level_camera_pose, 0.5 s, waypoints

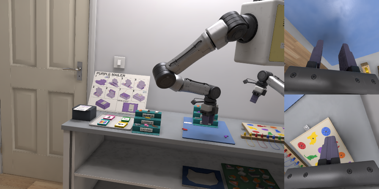R 761 313 1658, -24 96 13, 51 1 86, 0. L 399 403 1389, -1 100 0, 76 1 65, 36. Base. Camera 1250, 1 19 98, 100 -7 0
R690578665476596513551501586000 L600601597499600500576501565036 B500500500

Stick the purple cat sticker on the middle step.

R690578665476596513551501586001 L626606597500600500600500493036
